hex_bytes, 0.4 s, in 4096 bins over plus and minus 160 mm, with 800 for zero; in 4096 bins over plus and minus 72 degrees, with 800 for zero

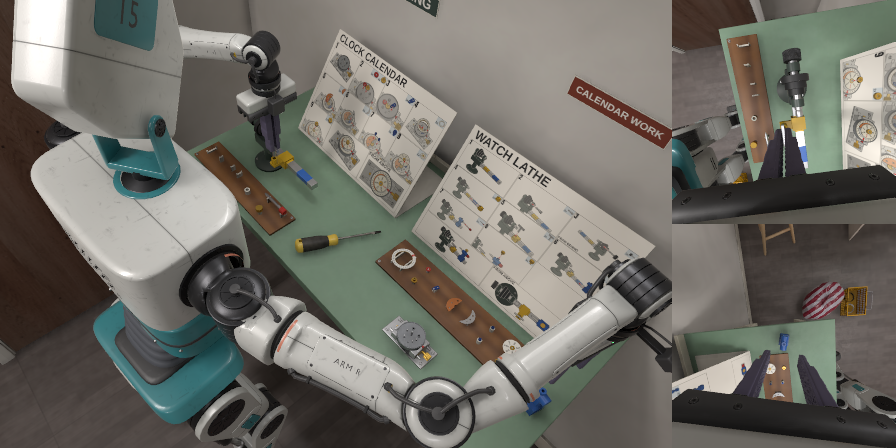R 393 813 329, 0 100 0, -90 0 -43, 50. L -144 860 908, 0 100 0, 77 0 64, 5. Base. Camera 1003, 1 79 61, 100 -1 0

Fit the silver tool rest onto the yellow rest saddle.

8008008008008008009B47FE802849800800800FFB800800800
